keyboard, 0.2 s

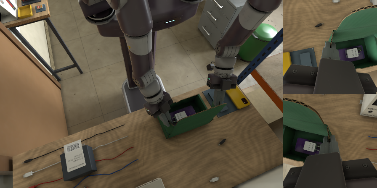R 84 635 190, 40 78 -47, -75 -1 -66, 5. L 296 633 268, 1 77 -63, -100 1 -1, 2. Base. Camera 1629, -3 90 45, 100 3 0

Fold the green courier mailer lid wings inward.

R> d3 f1 w5 k1 e7 x5 L> a6 f1 w2 k2 q7 x2
